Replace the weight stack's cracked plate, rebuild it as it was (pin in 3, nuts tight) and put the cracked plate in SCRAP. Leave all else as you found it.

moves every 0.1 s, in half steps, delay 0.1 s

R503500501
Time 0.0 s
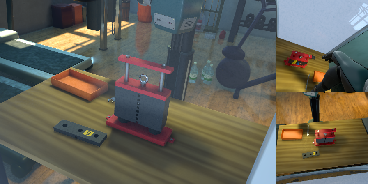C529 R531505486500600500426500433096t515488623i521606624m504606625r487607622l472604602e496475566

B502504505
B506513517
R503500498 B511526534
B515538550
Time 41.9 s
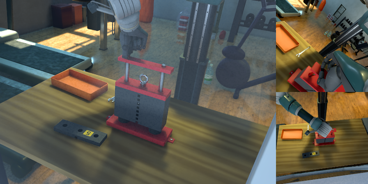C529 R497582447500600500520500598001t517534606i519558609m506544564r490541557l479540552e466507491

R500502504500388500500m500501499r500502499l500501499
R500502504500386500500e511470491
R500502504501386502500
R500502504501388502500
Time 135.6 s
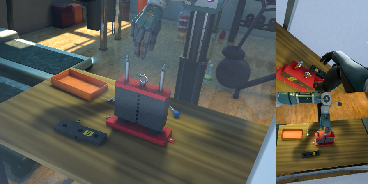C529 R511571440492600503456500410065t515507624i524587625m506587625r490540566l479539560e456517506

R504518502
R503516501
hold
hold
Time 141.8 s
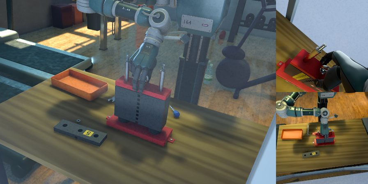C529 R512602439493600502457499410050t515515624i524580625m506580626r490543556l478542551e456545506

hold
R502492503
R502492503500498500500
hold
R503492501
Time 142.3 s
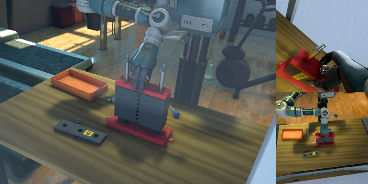C529 R512602440493600502457499410050t515515624i524580625m506580626r490543556l478542551e455545507

hold
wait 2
R504494502
R505496504
hold
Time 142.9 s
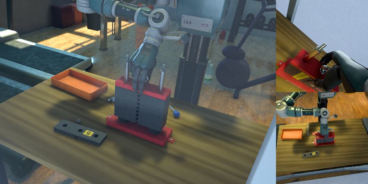C529 R511603440493600502458499409050t515515624i524580625m506580626r490543556l478542551e455545507

hold
R503488501
R503484501500500500500
hold
hold
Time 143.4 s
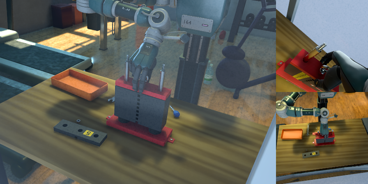C529 R511603440493600503457500409050t515515624i524580625m506580626r490543556l478542551e455545507

R506488501
hold
hold
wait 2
R504486502
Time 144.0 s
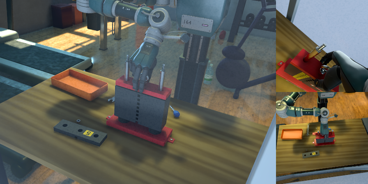C529 R512602440493600502457499410050t515515624i524580625m506580626r490543556l478542551e455545507

R503482501
hold
hold
hold
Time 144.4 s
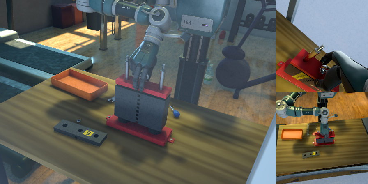C529 R512601440493600502458499409050t515515624i524580625m506580626r490543556l478542551e455544507

R504490502
R504486502e500482500
R504480502e501478502
hold
R503480501
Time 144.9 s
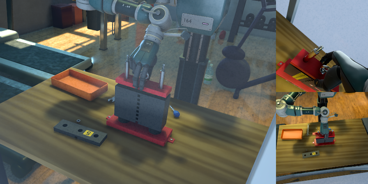C529 R512600440493600502457499409050t515515624i524580625m506580626r490543556l478542551e455542506

hold
hold
R504490502
hold
hold
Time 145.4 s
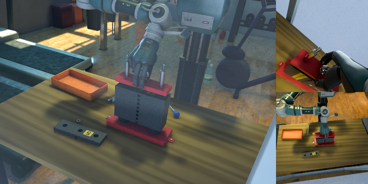C529 R512599440493600503457499409050t515515624i524580625m506580626r490543556l478542551e455542507

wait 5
R504488500
R504486500
hold
hold
hold
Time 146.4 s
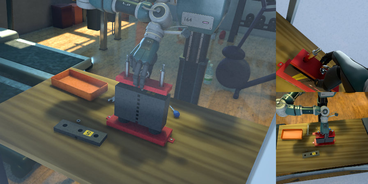C529 R512598440493600502458499409050t515515624i524580625m506580626r490543556l478542551e455541506

R502488503
R504480502
R503474501e501476502
R504478500
hold
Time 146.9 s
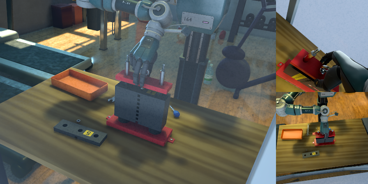C529 R512596440493600503458500409050t515515624i524580625m506580626r490543556l478542551e455540507

hold
hold
hold
hold
R504486502
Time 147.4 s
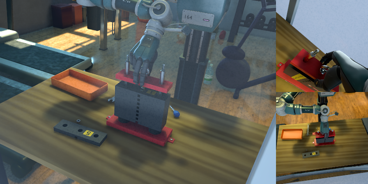C529 R512596440493600503458499409050t515515624i524580625m506580626r490543556l478542551e455539506

R504480502
R503478501e498486504
Re499490503
Re498492501
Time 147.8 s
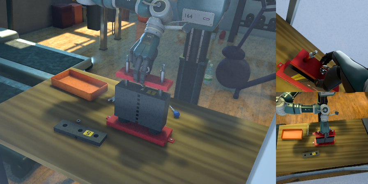C529 R512594440493600502458499409050t515515624i524580625m506580626r490543556l478542551e455538507

Re498496501
hold
hold
Re498498504
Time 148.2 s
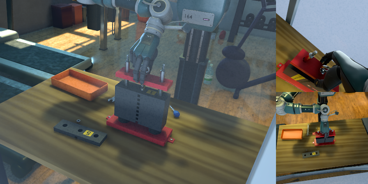C529 R512594439493600502458499409050t515515624i524580625m506580626r490543556l478542551e455537506

R504484502
R504476502e499484503
R504476502
Re500484500
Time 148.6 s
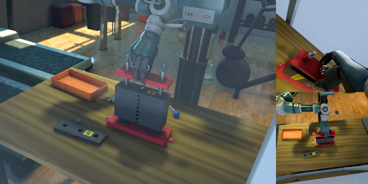C529 R512591440493600502458499409050t515515624i524580625m506580626r490543556l478542551e455535507

hold
R503490501
hold
hold
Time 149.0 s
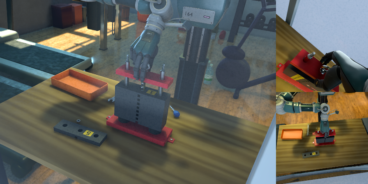C529 R512592440493600502458499409050t515515624i524580625m506580626r490543556l478542551e455534506

hold
R503486501e498494504
R503480501e499492503
Re498492504
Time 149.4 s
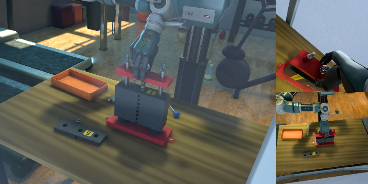C529 R512591440493600503458500409050t515515624i524580625m506580626r490543556l478542551e455534507

hold
hold
hold
hold
hold
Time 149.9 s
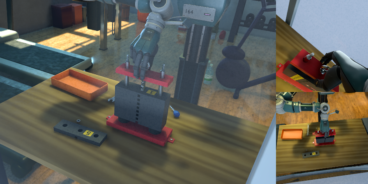C529 R511590440493600502458499409050t515515624i524580625m506580626r490543556l478542551e455534507

R504484502
R504476502
R504472502e500472500
hold
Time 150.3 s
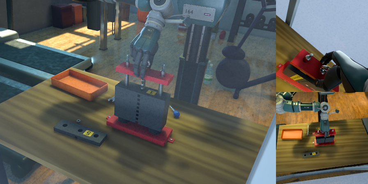C529 R511589440493600502458499409050t515515624i524580625m506580626r490543556l478542551e455533507

R504488500e501488502
hold
hold
hold
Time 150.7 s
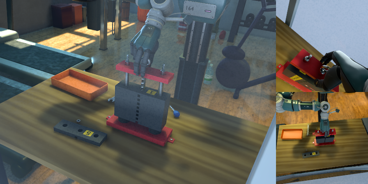C529 R512588439493600502457499409050t515515624i524580625m506580626r490543556l478542551e455530507

R504488502
R504484502
R504480502
R503480501
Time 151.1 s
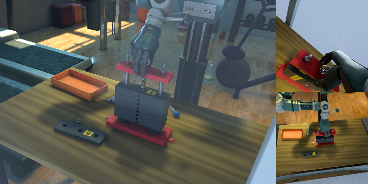C529 R512587440493600502458499409050t515515624i524580625m506580626r490543556l478542551e455530507

hold
hold
hold
R504488502
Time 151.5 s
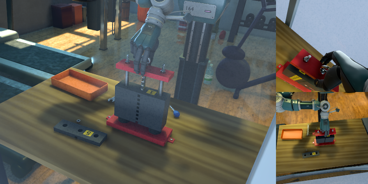C529 R511586440493600502458499409050t515515624i524580625m506580626r490543556l478542551e455530507

R504482502e501482502
R506476501e502480499
R504480500e502484499
hold
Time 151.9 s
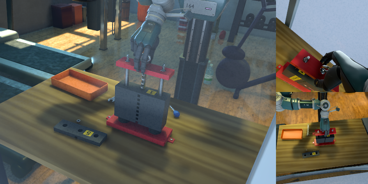C529 R512584440493600503457499409050t515515624i524580625m506580626r490543556l478542551e455527506

hold
hold
R504488502
R504482502e498490504
R504478502e498484504
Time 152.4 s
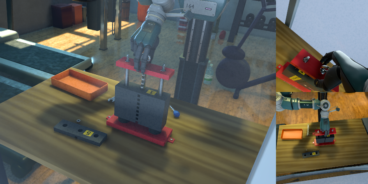C529 R512584440493600502458499409050t515515624i524580625m506580626r490543556l478542551e455526507

R504480502e498488504
Re498496504
hold
hold
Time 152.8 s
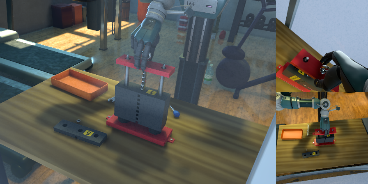C529 R512582440493600502458499409050t515515624i524580625m506580626r490543556l478542551e455525507

hold
hold
R504486500
R504480500e500488500
R503476501
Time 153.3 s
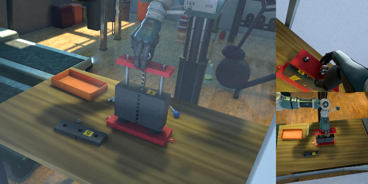C529 R512582440493600503457500409050t515515624i524580625m506580626r490543556l478542551e455525507

R504480502
hold
Re500486500
hold
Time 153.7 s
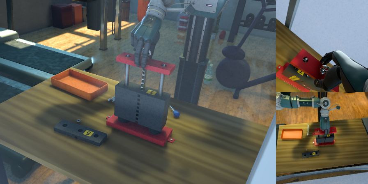C529 R512580440493600503458499409050t515515624i524580625m506580626r490543556l478542551e455524507

hold
hold
R504486502e498496504
R504482502e498490504
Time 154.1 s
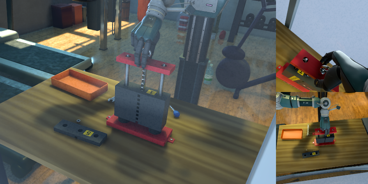C529 R512580440493600503458499409050t515515624i524580625m506580626r490543556l478542551e455523506

R503480501e499492503
Re498494504
hold
hold
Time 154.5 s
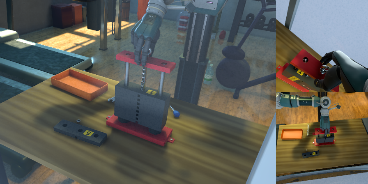C529 R512578440493600502458499409050t515515624i524580625m506580626r490543556l478542551e455522507

Rt500532491
hold
R504488502
R504482502e502484499
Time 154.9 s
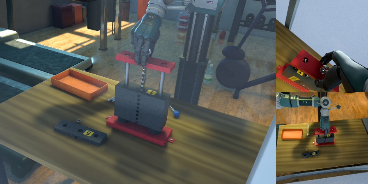C529 R511578440493600502458499409050t514515624i524580625m506580626r490543556l478542551e455522507

R506474501e498476501
R506476501e502482499
Rt503532492i498484497e498494504
R503488501
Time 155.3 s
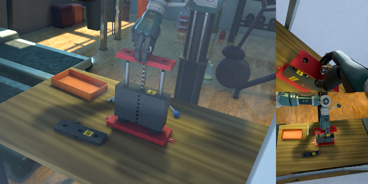C529 R512576440493600502458499409050t514515624i524580625m506580626r490543556l478542551e455519506

hold
Re498492501
hold
R504488502
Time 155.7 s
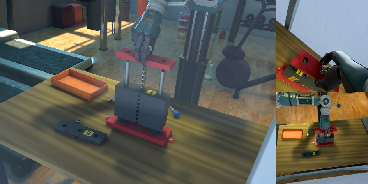C529 R512576440493600502458499409050t515515624i523580625m506580626r490543556l478542551e455519507

R503480501e498488504
R504478502e498488504
Re499492503
Re500490500
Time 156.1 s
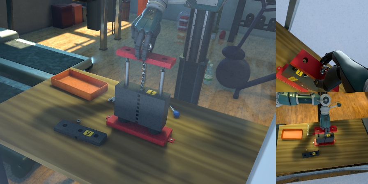C529 R512574440493600502458499409050t515515624i523580625m506580626r490543556l478542551e455517507

hold
hold
hold
R504488502
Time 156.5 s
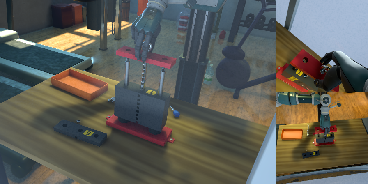C529 R512574440493600502458499409050t515515624i523580625m506580626r490543556l478542551e455517506

R504484502e498492504
R503476501e498484504
R503474501e499486503
Re498492504
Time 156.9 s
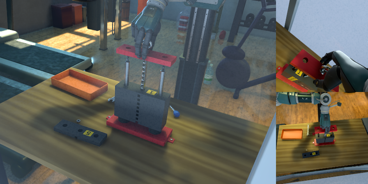C529 R512572440493600502458499409050t515515624i523580625m506580626r490543556l478542551e455515507

hold
hold
hold
hold
R506488501
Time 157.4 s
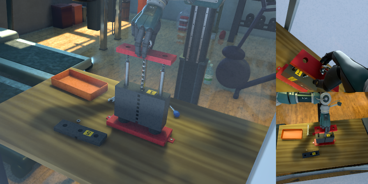C529 R511571440493600502458499409050t515515624i523580625m506580626r490543556l478542551e455515507

R506478501e500482500
R504464502
R504456502e499462503
R504462502e501460502
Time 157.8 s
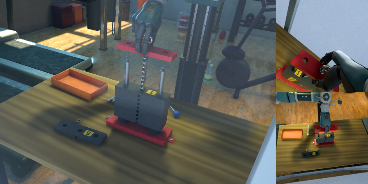C529 R512568440493600502458499409050t515515624i523580625m506580626r490543556l478542551e455512507

R504474500
hold
hold
R503488501
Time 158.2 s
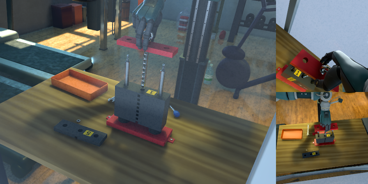C529 R512565440493600503458500409050t515515624i523580625m506580626r490543556l478542551e455508506

Rt501532491
hold
R500486493498500497500
R494484483496500490500
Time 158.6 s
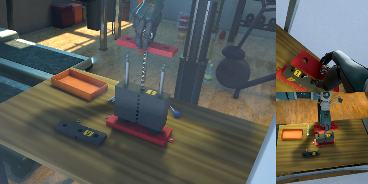C529 R512565440494600502458500409050t514515624i523580625m506580626r490543556l478542551e455508507

R485484472491500482500
R479488466487500475500
R473500460485500469500
R471518457484500467500
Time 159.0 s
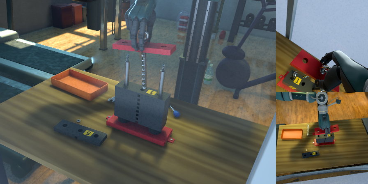C529 R508564433508600496458500409050t513515624i523580625m506580626r490543556l478542551e453509512

R471542457483502466500
R473560458481502467500e495546534
R476574458481500467500e500550526
R480582461481500467500t505532492e506554517
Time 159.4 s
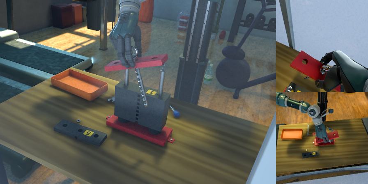C529 R502576423532594485457500410050t511515624i523579625m506580626r490543556l478542551e450518521

R483586461482500464500e511554507
R486588462482500464500e518556496
R488590463480502465500t508532492e523552481
R491592463482502464500
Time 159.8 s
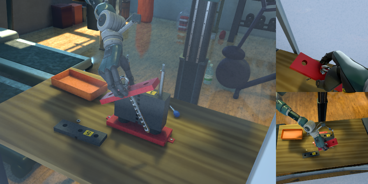C529 R499596414554580475457500410050t510515624i523579625m505580626r490543556l478542551e453530522

R494592464483502466500
R491586463481502467500
R493574469483502473500
R494558475487502480500t510533492
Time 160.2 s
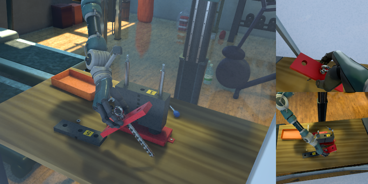C529 R497617406571561466457500410050t510515624i523579625m505580626r490543556l478542551e460534509

R501544490493500488500
R503530501497500495500
R504518502
R505514504
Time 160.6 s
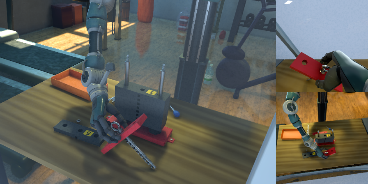C529 R496627403576554463457500410050t511515624i523579625m505580626r490543556l478542551e471543499

hold
R504498502
hold
hold
R507500503t507527494i499487498m500487496
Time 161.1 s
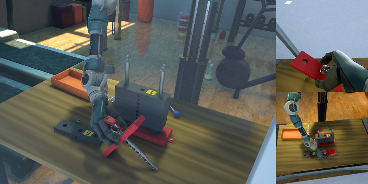C529 R496628403576554463457499410050t512515624i523579625m505580626r490543556l478542551e472544499

Rt503510499i500495500m500495499
Rt499500500i500501500m500501500
Rt499499500i500501500m500501500
Rt500498500i500501500m500502500
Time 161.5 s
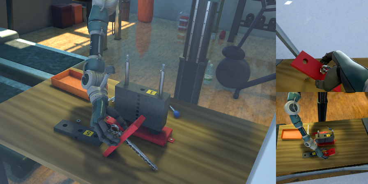C529 R497628403576554463457499410053t512513624i523581625m505582626r490543556l478542551e472544499

Rt501498500i500502500m500502500
Rt501495500i500504500m500504500r500499501l500500501
Rt502492500i500508500m501507500r500498504l500499504
Rt502495500i501506500m501504500l501497504
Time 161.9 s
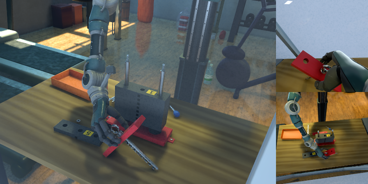C529 R497628403576554463457499410060t512510624i523585625m505585626r490543556l478542551e473544499

Rt502498500i501501500m501500499r500499506l500499504
Ri500498500
R493492507m500499500r500500502l500500502
R479482511i500499500r500500502
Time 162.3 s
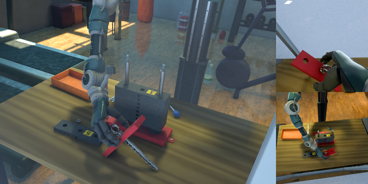C529 R497628403576554463457500410066t515506624i524588625m506587625r490541562l478540556e473544499

R474478514t500501500r500500502l501500502
R475480513
R486486509r500500502l500500502
hold
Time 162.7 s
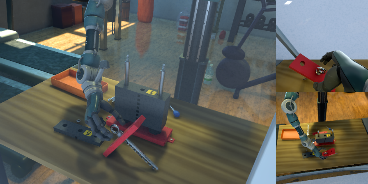C529 R491625406576554463457500410065t515507624i524587625m506587626r490541564l479540558e469541501

Rr500499501
hold
Rl501499501
Rt500498501i500502501m500501500r500500501
Rt500493501i499507501m500505500r500498510l501498505
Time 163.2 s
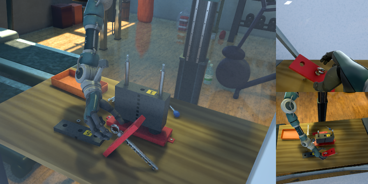C529 R491625406576554463457500410065t515507624i524587625m506587626r490540566l478539559e468540501

Rt500487500i498514500m499512500r498508536l501499522
Rt501485498i498514498m498516500r496538553l497521544
Rt501488498m498514500r496560543l491555540
Ri499505499r499553519l492559520
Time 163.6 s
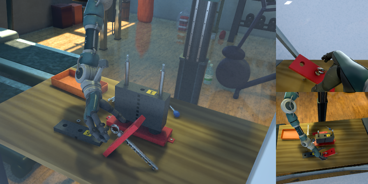C529 R491625406576554463457500410094t515492624i522602625m505601626r487560615l478547597e468540501

Rr502531501l495543498
Rr501514498l500519494
R502498503t500502501i500494502m500498500r500502498l501495502
R496486505503500508500t500508501i500488501m500492499r500493499l501495503
